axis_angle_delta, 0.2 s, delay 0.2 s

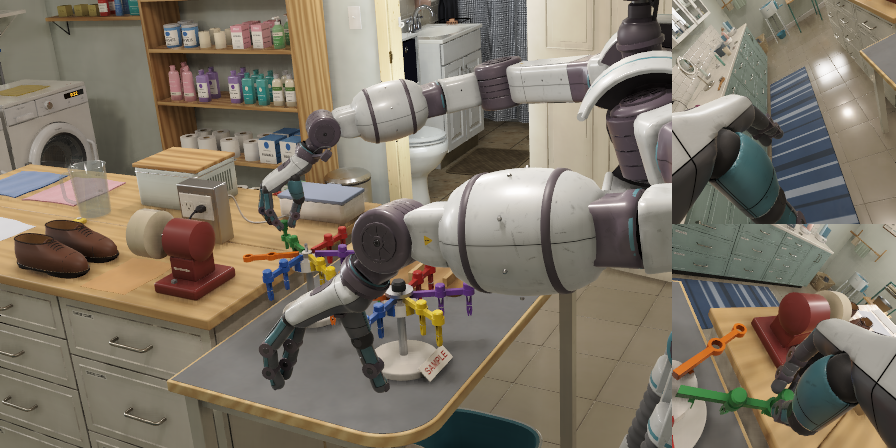R 884 -301 201, 2 -1 -100, 91 40 1, 10, tips 21 43 153, 34 71 154, 9 76 154. L 423 601 335, 0 0 -100, -100 0 0, 119, tips 21 14 152, 30 -130 154, 6 -130 154. Base. Camera 2 1582 952, 35 -87 -35, -94 -33 -9

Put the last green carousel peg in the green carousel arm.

right position: -0.1 0.0 -1.5; rotation: -0.08 -0.99 0.11 0.1; gripper: 0.0; thumb: 0.0 1.2 -0.3; index: -0.1 -0.5 -0.2; middle: 0.0 -0.7 -0.3
left position: 0.0 0.0 0.0
base: 0.0 0.0 0.0
